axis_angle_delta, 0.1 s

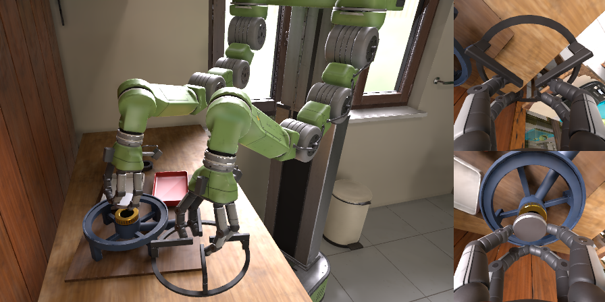R 714 -28 133, 28 -3 -96, 10 100 0, 48, tips 18 -31 146, 18 34 146, -18 5 139, -18 -5 139. L 672 240 161, 30 5 -95, -16 99 1, 43, tips 18 29 146, 18 -30 146, -18 -31 146, -18 29 146. Base. Camera 971 590 582, -64 -63 -44, -71 70 4

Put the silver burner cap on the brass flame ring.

right position: 0.4 0.5 0.0; rotation: -0.01 -0.67 0.75 0.7; gripper: 3.4; thumb: 0.0 3.6 -1.5; index: 0.0 -5.1 -2.4; middle: 0.0 -1.9 -1.1; ring: 0.0 1.9 -1.1
left position: 0.0 0.0 0.2; rotation: 0.90 -0.43 -0.11 0.1; gripper: 2.8; thumb: 0.2 -2.7 -1.0; index: -0.8 4.4 -2.4; middle: -0.8 4.5 -2.3; ring: -0.8 -4.3 -2.2
base: 0.0 0.0 0.0
